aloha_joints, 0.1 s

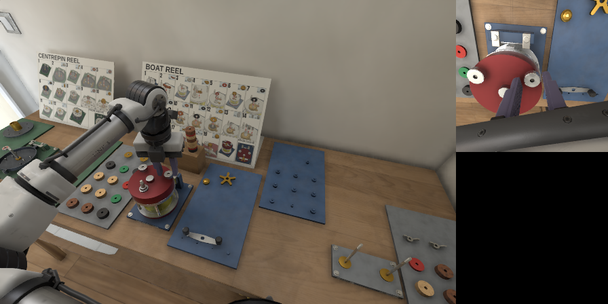R joints -96 92 78 109 -96 -100 149, 586 313 148, 0 0 -100, 30 -95 0, 32. Torso joints 643. Base. Head 18 43. Camera 249 26 600, 70 23 -68, 31 -95 0
[-1.684, 1.607, 1.369, 1.905, -1.672, -1.748, 2.605, 0.29, 0.643, 0.000, 0.000, 0.000, 0.315, 0.749]

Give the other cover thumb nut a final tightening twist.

[-1.688, 1.678, 1.367, 1.876, -1.736, -1.730, 2.488, 0.29, 0.646, 0.000, 0.000, 0.000, 0.313, 0.750]
